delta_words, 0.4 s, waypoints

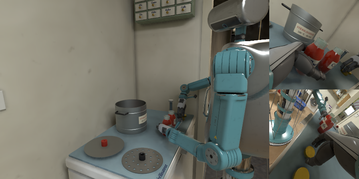R 351 465 1197, 0 100 0, -59 0 -81, 54, tips 15 12 124, 24 81 125, 6 81 125. L 204 448 982, 47 28 84, 87 0 -49, 84, tips 15 3 124, 21 -95 125, 4 -96 125. Base. Camera 504, -1 19 98, 100 4 0

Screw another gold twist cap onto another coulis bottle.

R down 11 tipaway 0 close 1t500500500i500500500m500500500 L right 0 close 15t500493500i500510500m500509500 B500500500
